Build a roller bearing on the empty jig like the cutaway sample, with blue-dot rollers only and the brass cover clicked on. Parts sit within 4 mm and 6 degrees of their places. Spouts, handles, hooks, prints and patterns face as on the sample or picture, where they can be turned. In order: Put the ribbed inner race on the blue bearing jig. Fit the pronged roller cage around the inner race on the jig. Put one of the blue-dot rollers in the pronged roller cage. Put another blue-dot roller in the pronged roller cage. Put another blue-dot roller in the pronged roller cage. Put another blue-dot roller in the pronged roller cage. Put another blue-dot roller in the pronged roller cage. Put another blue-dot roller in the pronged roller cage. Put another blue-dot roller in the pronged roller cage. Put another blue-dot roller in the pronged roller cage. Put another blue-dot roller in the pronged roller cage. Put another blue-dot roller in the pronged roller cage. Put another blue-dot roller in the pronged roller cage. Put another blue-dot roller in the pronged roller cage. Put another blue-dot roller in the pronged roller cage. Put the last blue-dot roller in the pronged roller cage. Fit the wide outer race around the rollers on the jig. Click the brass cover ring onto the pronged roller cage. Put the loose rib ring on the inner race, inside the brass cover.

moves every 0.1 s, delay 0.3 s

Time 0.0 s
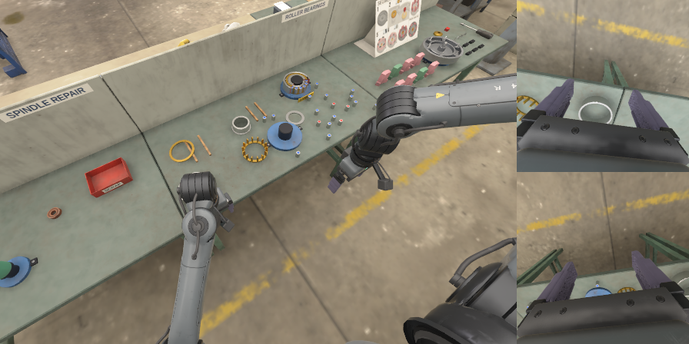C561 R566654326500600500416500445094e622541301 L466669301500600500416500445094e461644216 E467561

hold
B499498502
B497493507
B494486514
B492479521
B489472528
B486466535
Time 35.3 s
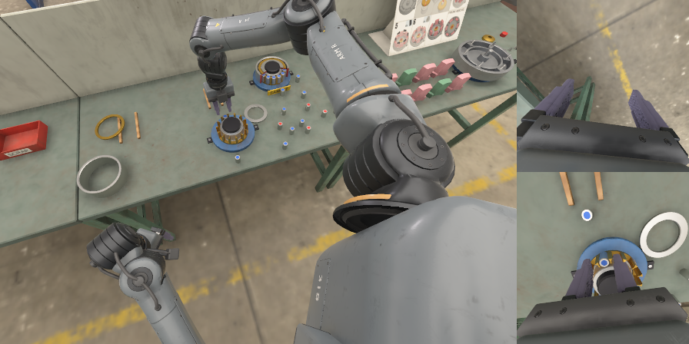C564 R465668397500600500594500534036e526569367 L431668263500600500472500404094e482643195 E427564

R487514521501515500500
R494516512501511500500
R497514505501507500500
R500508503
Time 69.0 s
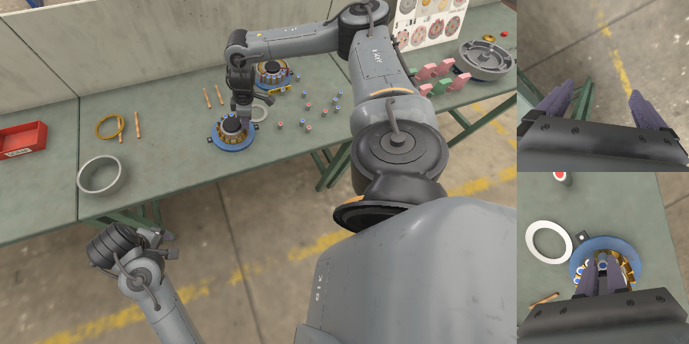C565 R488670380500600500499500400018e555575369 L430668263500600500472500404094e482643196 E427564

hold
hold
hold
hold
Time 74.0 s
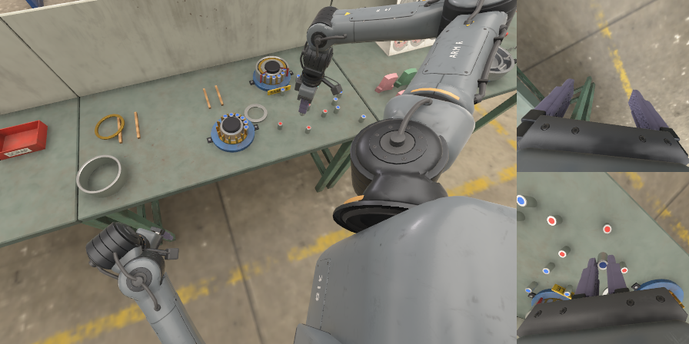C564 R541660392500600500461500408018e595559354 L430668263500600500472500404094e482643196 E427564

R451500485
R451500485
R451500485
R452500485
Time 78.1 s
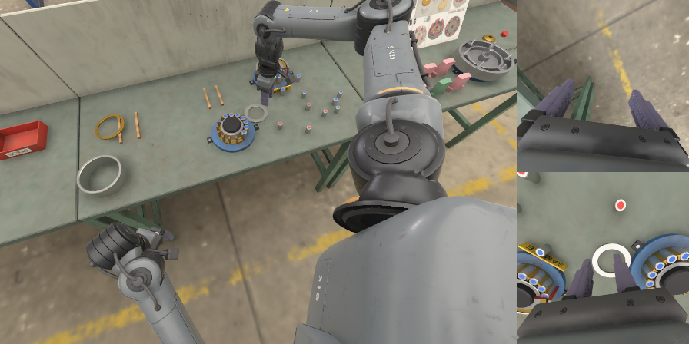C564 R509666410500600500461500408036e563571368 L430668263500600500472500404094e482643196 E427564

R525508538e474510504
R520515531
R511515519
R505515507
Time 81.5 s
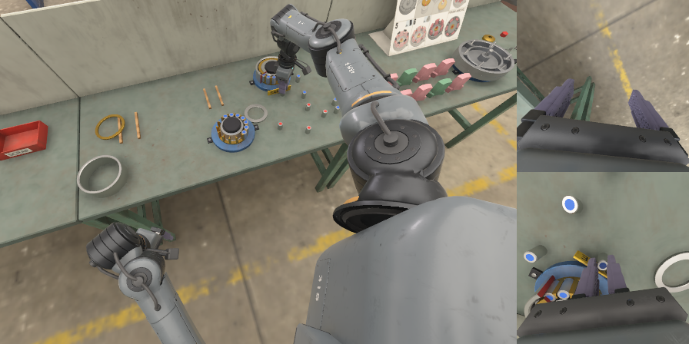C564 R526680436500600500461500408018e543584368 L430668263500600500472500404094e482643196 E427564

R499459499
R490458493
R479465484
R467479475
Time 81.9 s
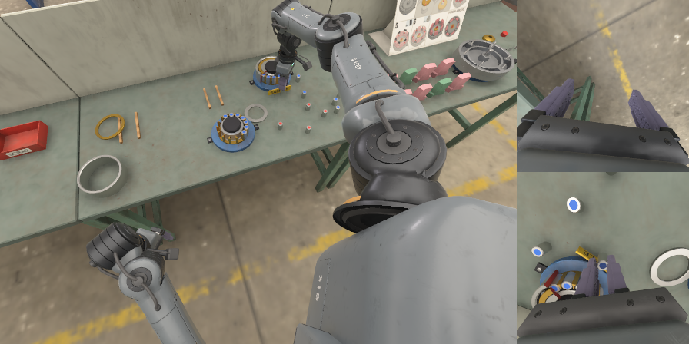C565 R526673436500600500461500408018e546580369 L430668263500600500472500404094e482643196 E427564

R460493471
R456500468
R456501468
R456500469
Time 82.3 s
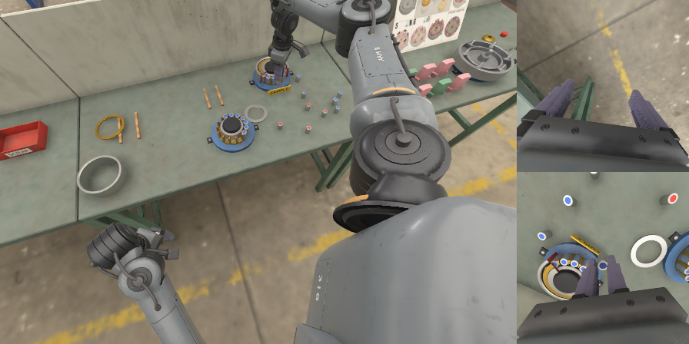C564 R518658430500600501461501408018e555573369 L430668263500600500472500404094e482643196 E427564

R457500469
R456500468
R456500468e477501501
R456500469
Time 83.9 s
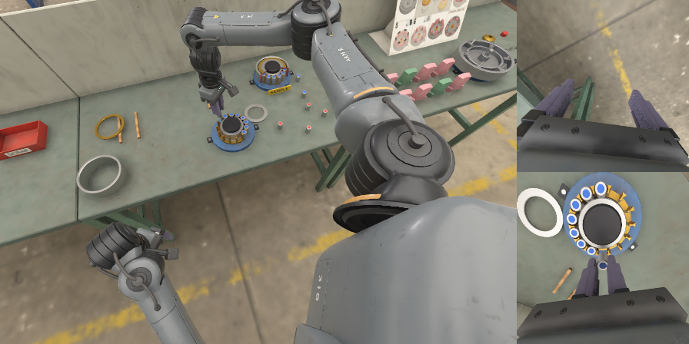C565 R463661389500600500461500408018e529573368 L430668263500600500472500404094e482643196 E427564

R500513500e496500500
R500515500e496499499
R499515501
R500515500
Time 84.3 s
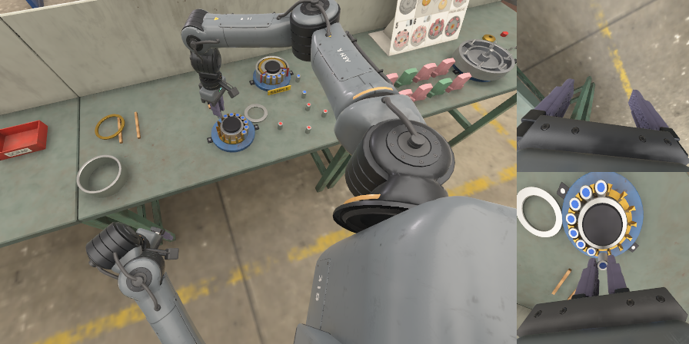C564 R463663389500600500461500408018e529574368 L430668263500600500472500404094e482643196 E427564

R500513500
R500510500500500500517
hold
R500501500
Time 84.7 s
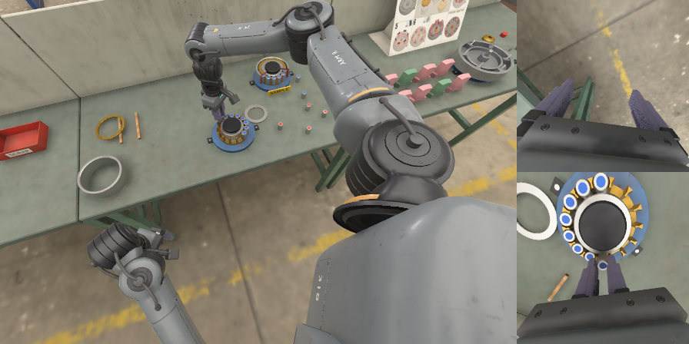C564 R462670389500600500461500408018e527575367 L430669263500600500472500404094e482643195 E427564

hold
hold
hold
hold
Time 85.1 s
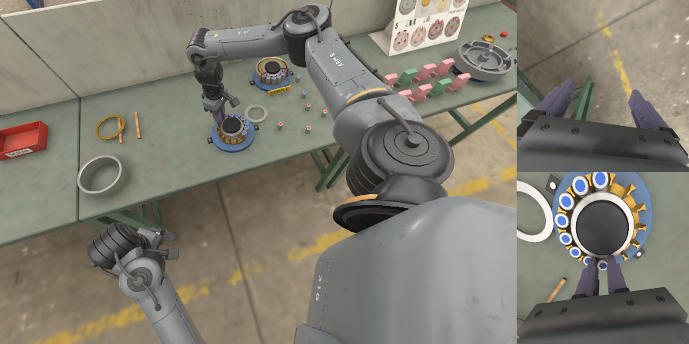C565 R462673389500600500461500408018e526576367 L430669263500600500472500404094e482643195 E427564

hold
R500494500
R502487501
R512485506500499500500
R525487513500497500500
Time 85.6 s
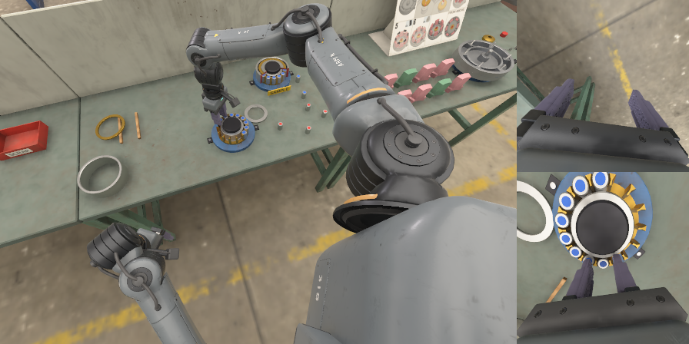C564 R462673389500600500461500408035e527576367 L430669263500600500472500404094e482643195 E427564

R537492518500496500500
R545498521500495500500
R548500523500495500500
R548500523500495500500
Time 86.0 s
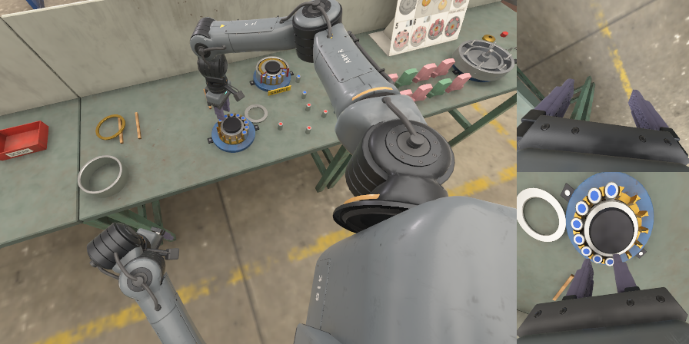C565 R468667392500600500463500407035e533574368 L430669263500600500472500404094e482643196 E427564

R547500522500494500500
R546500522500493500500
R546500523500494500500
R547500523500494500500
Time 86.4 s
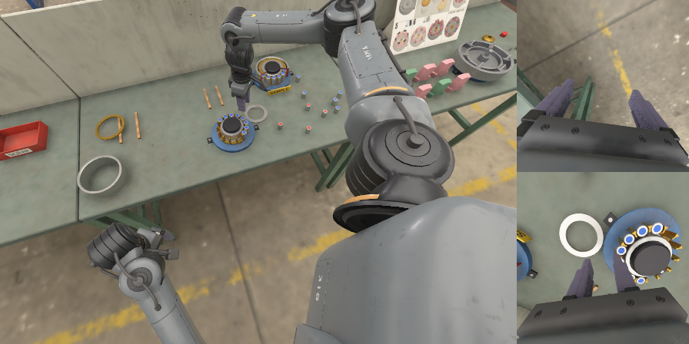C564 R488666402500600500470500405035e549573369 L430669263500600500472500404094e482643195 E427564

R547500523500493500500
R547500523500494500500
R546500523500494500500
R547500523500494499500
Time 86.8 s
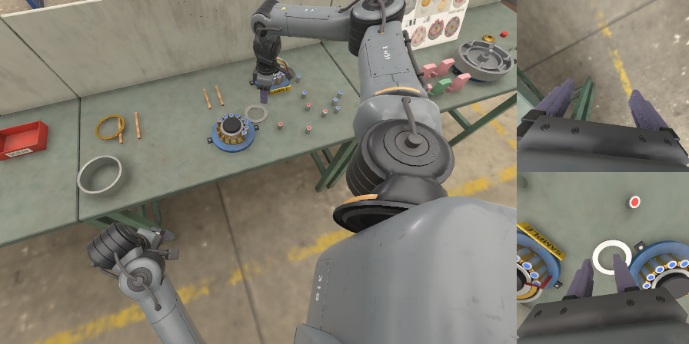C564 R509666412500600500480500402035e562572368 L430669263500600500472500404094e482643195 E427564

R547500523500494499500e510501497
R545502522500494500500e508503498 Le499503501
R541508519500495500500
R533514516500496500500
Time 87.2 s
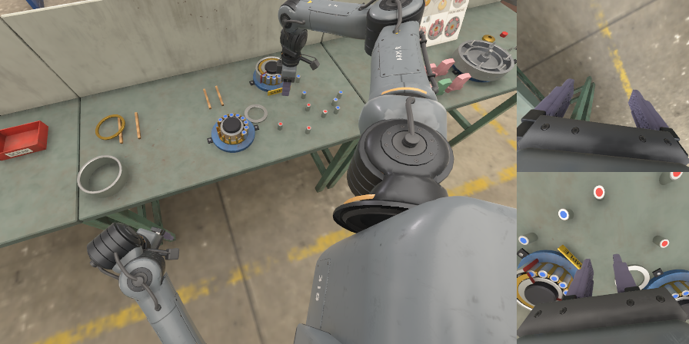C564 R530666422500600500489500401035e569571367 L430669263500600500472500404094e482643195 E427564

R519516509501497500500
R507514504501498500500
R502509501
hold
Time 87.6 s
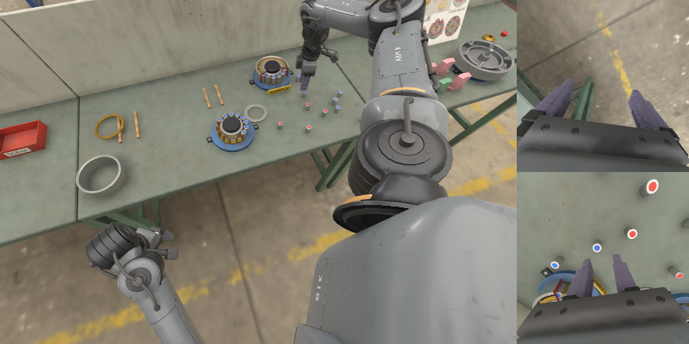C564 R547669431500600499497499400035e569572366 L430668263500600500472500404094e482643196 E427564

hold
hold
R500507500
R500514501
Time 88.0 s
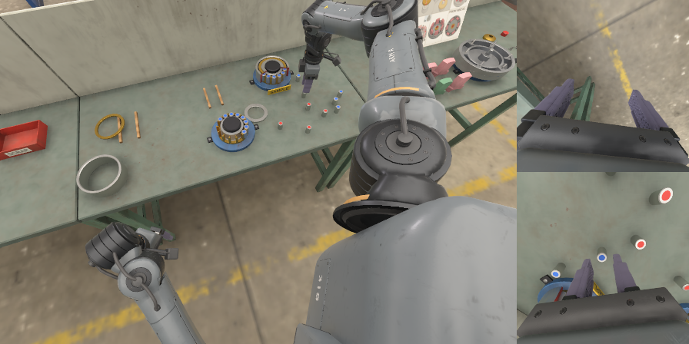C564 R549673432500600500499500400035e568572367 L430668263500600500472500404094e482643196 E427564

R500515501
R500513501
R500507500
hold
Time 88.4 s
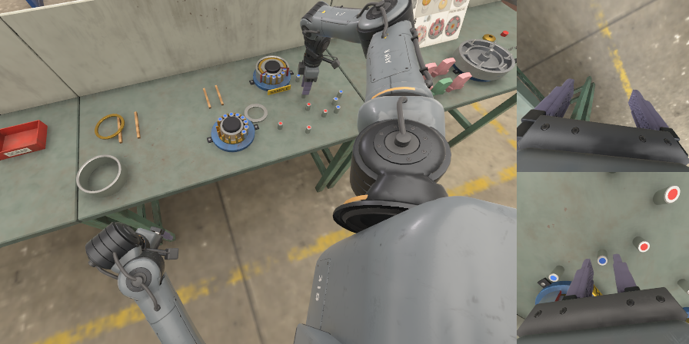C565 R549677432500600500499500400035e567573367 L430668263500600500472500404094e482643196 E427564

hold
R500500500500500500476
hold
hold
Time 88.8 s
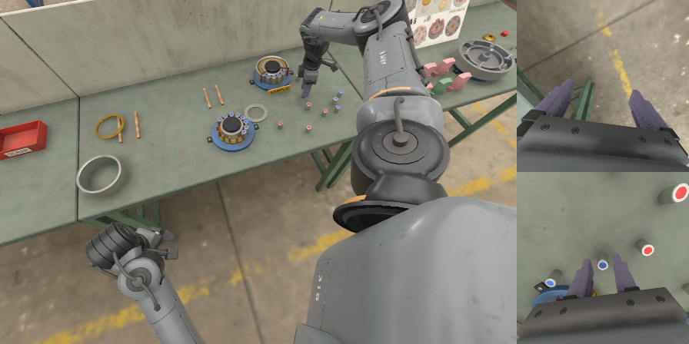C564 R550679432500600500499500400035e565574367 L430668263500600500472500404094e482643196 E427564

hold
hold
hold
hold
hold
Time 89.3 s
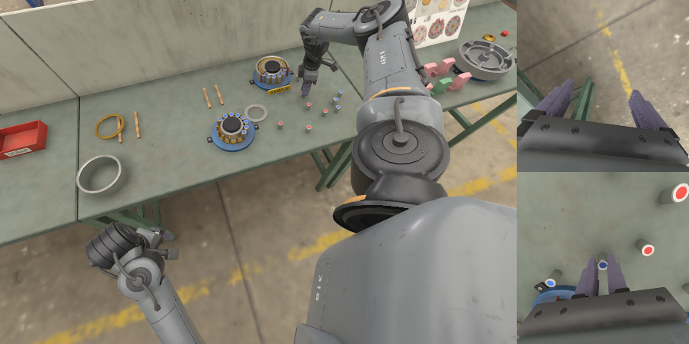C564 R550679432500600500499500400019e565574367 L430668263500600500472500404094e482643196 E427564

R500493500500500500490
R500485500
R500472501
R497460500
R488458494
R476464486
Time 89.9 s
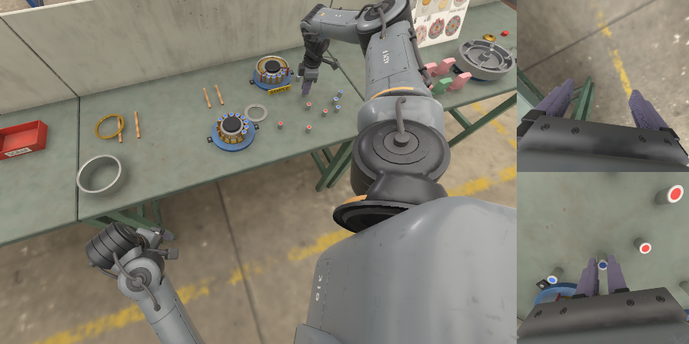C565 R550676432500600500499500400018e567573367 L430668263500600500472500404094e482643196 E427564

R464478480
R456492477
R452499475
R452500474
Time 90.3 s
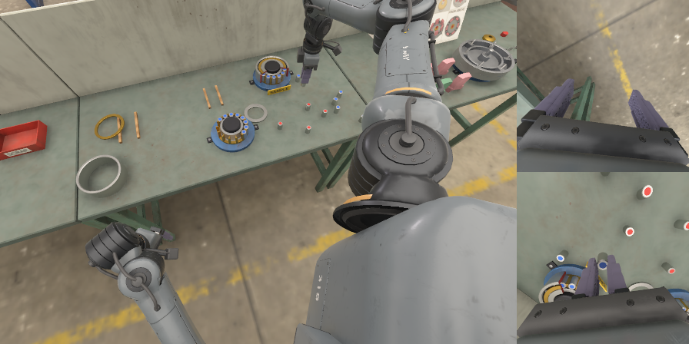C564 R544659430500600500499500400018e573569365 L430668263500600500472500404094e482643196 E427564

R454500475
R454500475
R453500475
R453500474
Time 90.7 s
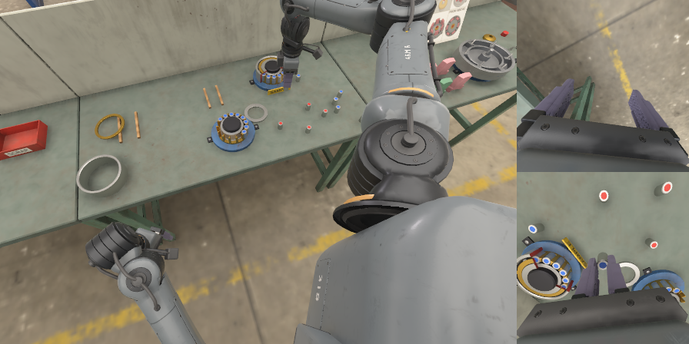C565 R524657419500600500499500400018e571569366 L430668263500600500472500404094e482643196 E427564

R453500475
R454500475
R454500475
R453500475e467501503
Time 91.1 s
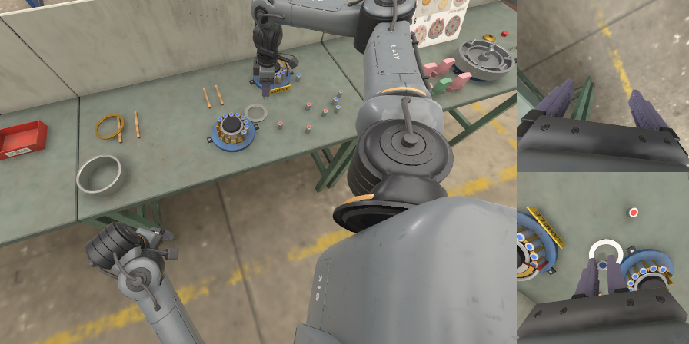C564 R504657407500600500499500400018e562571368 L430668263500600500472500404094e482643196 E427564

R453500475
R454499476
R457502476e463497498
R461504479e464491497
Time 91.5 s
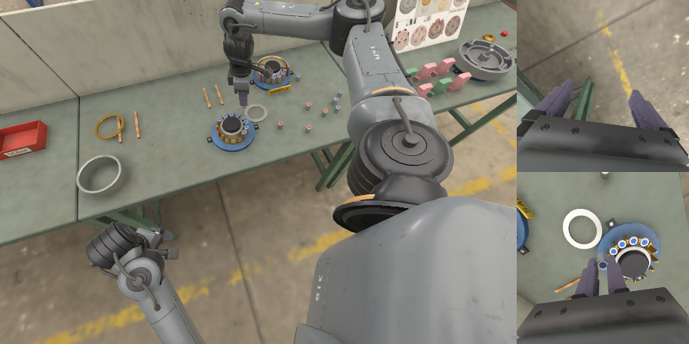C565 R483657396500600500499500400018e549572369 L430668263500600500472500404094e482643196 E427564

R473506486e475491496
R486507492e486497498
R495505497
hold
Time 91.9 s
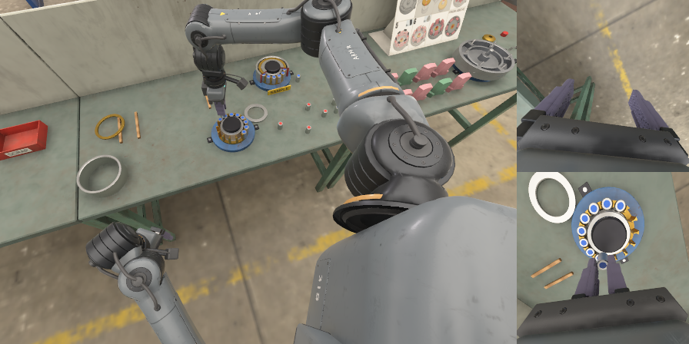C565 R464658386500600500499500400018e532571368 L430668263500600500472500404094e482643196 E427564

hold
hold
R500505500
R500510500
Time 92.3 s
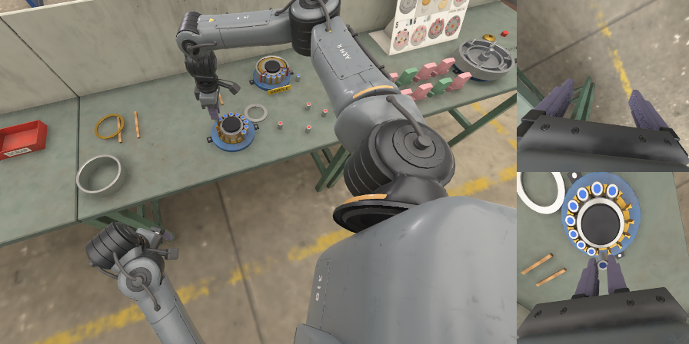C565 R460660383500600500499500400018e528570368 L430668263500600500472500404094e482643196 E427564

R500513500
R499515500
R500515500
R500514500
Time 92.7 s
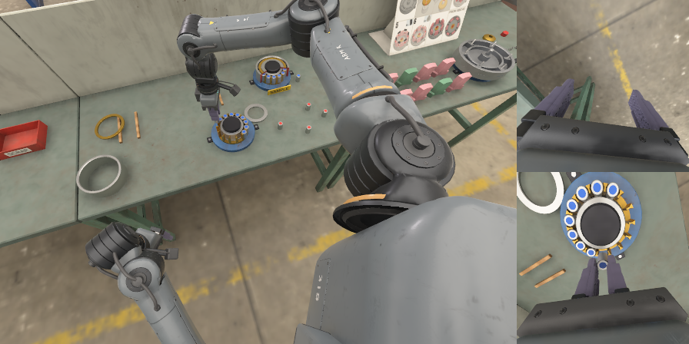C564 R460662383500600500499500400018e528571367 L430668263500600500472500404094e482643196 E427564

R500513500
R500510500500500500517
R500505500
hold
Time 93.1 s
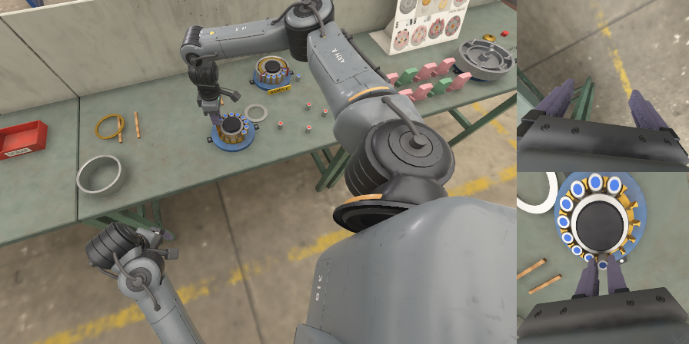C565 R460669383500600500499500400018e526574367 L430668263500600500472500404094e482643196 E427564

hold
hold
hold
hold
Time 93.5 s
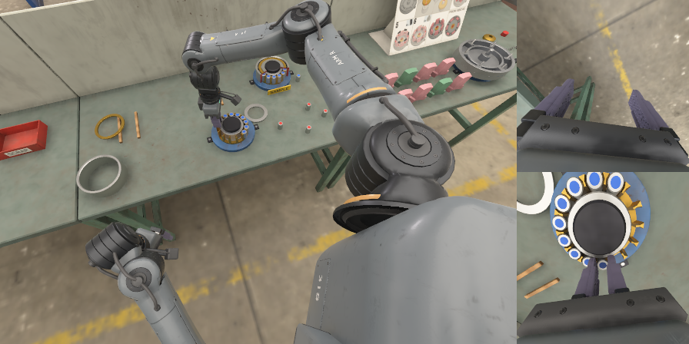C565 R460672383500600500499500400019e526575367 L430668263500600500472500404094e482643196 E427564

hold
R500493500
R502487502500499500500
R511486511501494500500
R523488520502488500500
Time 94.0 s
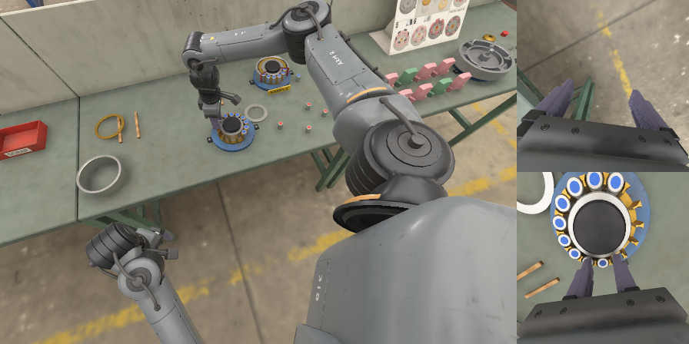C565 R460671383500600500499500400035e526575367 L430668263500600500472500404094e482643196 E427564

R533493528502483500500
R539498534503480500500
R540500536503479500500
R540500535503477500500
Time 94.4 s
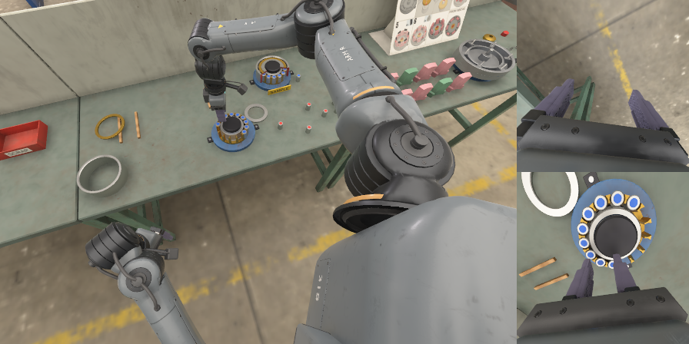C564 R467666389500600502512502401035e532572368 L430668263500600500472500404094e482643196 E427564

R540500535504476499500
R541500536505475499500
R541500536505474499500
R541500536505474498500
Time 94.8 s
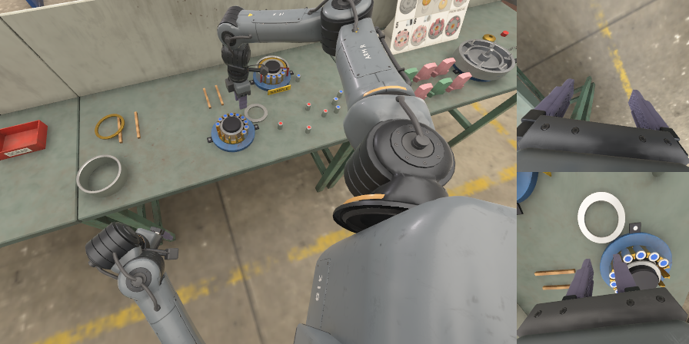C564 R485666405498600506544506410035e545572369 L430668263500600500472500404094e482643196 E427564

R540500535505474497500
R540500535505474497500
R540499535504474497500
R540499536504474496500
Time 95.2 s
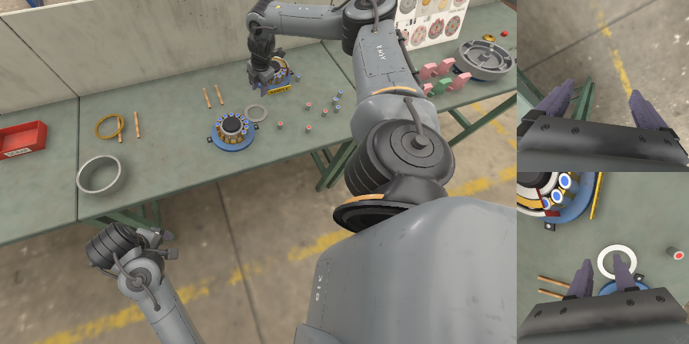C564 R503665421497599512575510435035e556572369 L430668263500600500472500404094e482643196 E427564

R540500536505475496500
R540500535505476497500
R541500535505477496500
R539501535505478496500
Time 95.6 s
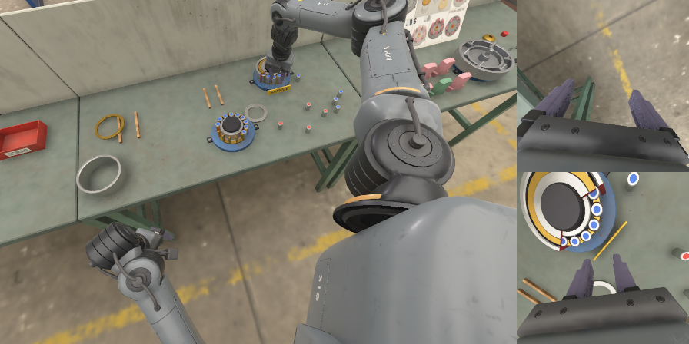C564 R520665437496598517595509469035e562572368 L430668263500600500472500404094e482643196 E427564

R535506532505479496500
R530512527504481496500e480509502
R518514516503486497500e486509501
R507513508502491498500
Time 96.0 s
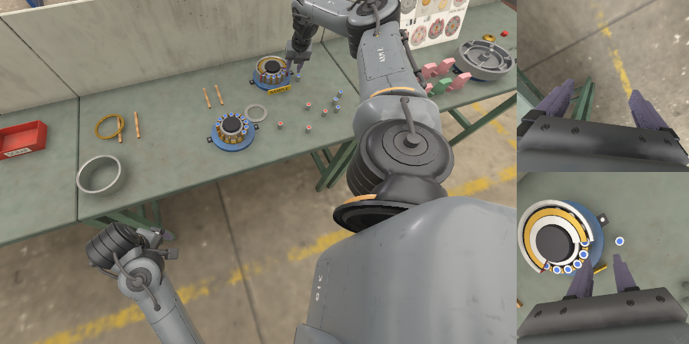C564 R538666453495597522600505503035e560573368 L430668263500600500472500404094e482643196 E427564

R503510502
hold
hold
hold
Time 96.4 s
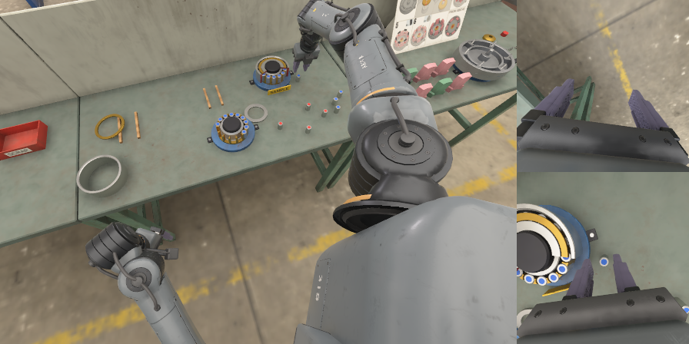C564 R545672459494597525598500522035e554578369 L430668263500600500472500404094e482643196 E427564

R499504500
R499508501
R500512501
R501513501
